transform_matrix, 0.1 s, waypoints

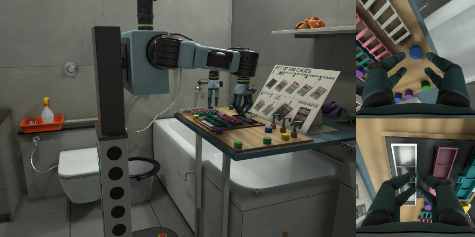R 510 2 67, -1 0 -100, -100 -5 1, 0, tips 19 -5 129, 19 7 130, -19 6 131, -19 -6 131. L 499 283 55, 0 0 -100, 50 87 0, 39, tips 19 28 131, 19 -27 131, -19 -27 131, -19 28 131. Base. Camera -218 -1133 380, 33 91 -26, 94 -34 0
right matrix: 0.050 -0.999 -0.005 0.510 -0.999 -0.050 -0.004 0.002 0.004 0.005 -1.000 0.067; gripper: 0.000; thumb: 0.019 -0.005 0.129; index: 0.019 0.007 0.130; middle: -0.019 0.006 0.131; ring: -0.019 -0.006 0.131
left matrix: -0.865 0.501 -0.001 0.499 0.501 0.865 -0.001 0.283 0.000 -0.002 -1.000 0.055; gripper: 0.039; thumb: 0.019 0.028 0.131; index: 0.019 -0.027 0.131; middle: -0.019 -0.027 0.131; ring: -0.019 0.028 0.131
base: 0.000 0.000 0.000

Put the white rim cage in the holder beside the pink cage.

right matrix: 0.012 -1.000 -0.005 0.511 -1.000 -0.012 0.001 0.005 -0.001 0.005 -1.000 0.054; gripper: 0.001; thumb: 0.019 0.020 0.112; index: 0.019 -0.032 0.097; middle: -0.019 -0.034 0.095; ring: -0.019 0.033 0.098
left matrix: -0.865 0.503 -0.002 0.499 0.503 0.865 -0.001 0.283 0.001 -0.002 -1.000 0.056; gripper: 0.040; index: 0.019 -0.028 0.131; middle: -0.019 -0.028 0.131
base: 0.000 0.000 -0.001
